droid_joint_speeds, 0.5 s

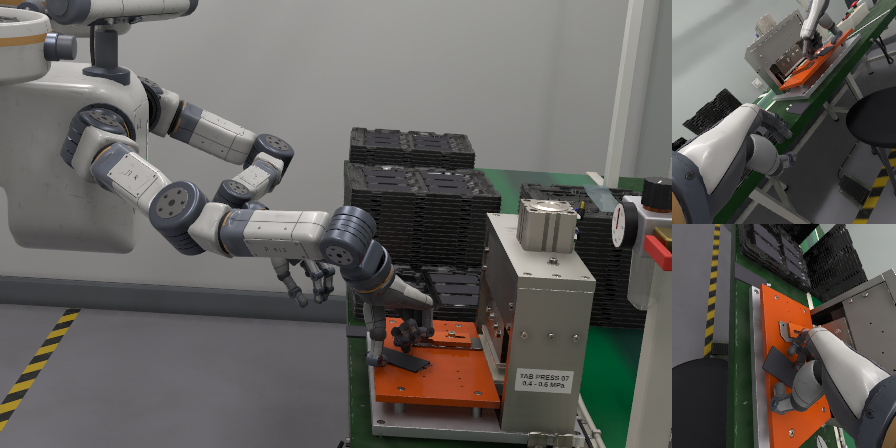R joints 68 50 -29 33 80 -86 -87, 530 -455 47, 16 -12 -98, 57 82 -1, 30, tips 16 16 107, 16 78 107, 6 44 74, -10 40 66, -21 39 59. L joints 68 10 -98 113 1 -74 84, 409 -151 19, 40 -24 -88, -75 47 -47, 22, tips 15 -29 124, 23 -65 125, 6 -65 125, -10 -40 66, -21 -39 59. Torso joints 412. Camera 416 -1742 620, 2 96 -29, 100 0 6

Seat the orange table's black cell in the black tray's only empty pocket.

[0.00, 0.00, 0.00, 0.00, 0.00, 0.00, 0.00, 0.77, 0.000, 0.014, -0.001, 0.001, -0.012, -0.002, 0.000, 0.000, 0.000, 0.000, 0.000, 0.000, 0.000, 0.000, 0.000, 0.00, 0.00, 0.00, 0.00, 0.00, 0.00, 0.00, 0.77, 0.000, 0.000, 0.000, 0.000, 0.000, 0.000, 0.000, 0.000, 0.000, 0.000, 0.000, 0.000, 0.000, 0.000, 0.000, 0.000]
